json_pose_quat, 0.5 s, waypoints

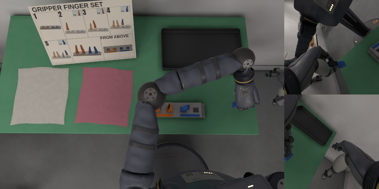R 430 -330 200, 0 0 -100, 100 0 0, 96, tips 15 -12 123, 21 106 124, 4 106 125, -13 107 122, -28 104 102. L 378 -197 203, 0 -38 -92, 100 -2 0, 6, tips 15 -30 124, 16 -58 125, 6 -44 63, -10 -42 56, -22 -41 51. Base. Camera 219 197 1040, 25 -2 -97, -6 -100 0
{"right": {"position": [0.430, -0.330, 0.200], "rotation": [0.000, -0.707, -0.707, 0.000], "gripper": 0.096, "thumb": [0.015, -0.012, 0.123], "index": [0.021, 0.106, 0.124], "middle": [0.004, 0.106, 0.125], "ring": [-0.013, 0.107, 0.122], "little": [-0.028, 0.104, 0.102]}, "left": {"position": [0.378, -0.197, 0.203], "rotation": [0.138, 0.699, 0.688, -0.138], "gripper": 0.006, "thumb": [0.015, -0.030, 0.124], "index": [0.016, -0.058, 0.125], "middle": [0.006, -0.044, 0.063], "ring": [-0.010, -0.042, 0.056], "little": [-0.022, -0.041, 0.051]}, "base": [0.000, 0.000, 0.000]}

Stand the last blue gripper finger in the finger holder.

{"left": {"rotation": [0.137, 0.699, 0.688, -0.138], "gripper": 0.000, "thumb": [0.016, -0.041, 0.121], "index": [0.018, -0.047, 0.121], "ring": [-0.011, -0.042, 0.056], "little": [-0.021, -0.041, 0.051]}, "base": [0.000, 0.000, 0.096]}
